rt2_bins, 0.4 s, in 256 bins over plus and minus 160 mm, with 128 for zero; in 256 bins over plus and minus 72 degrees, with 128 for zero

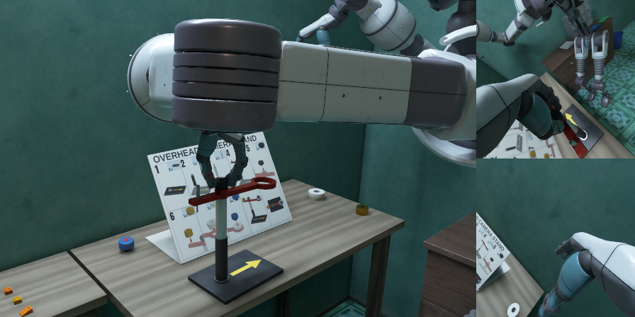R 592 -382 468, 0 0 -100, 100 0 0, 119, tips 21 -14 152, 34 130 154, 9 130 155. L 540 250 277, 0 0 -100, 54 84 0, 25, tips 22 -34 153, 34 -77 154, 9 -81 154. Camera 33 1043 627, 48 -82 -31, -86 -51 1

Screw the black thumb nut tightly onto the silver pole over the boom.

0 128 128 128 128 128 128 0 128 128 128 128 128 128 128 128 128 128 129 128 127 128 39 232 128 139 130 129 123 130 129 125 129
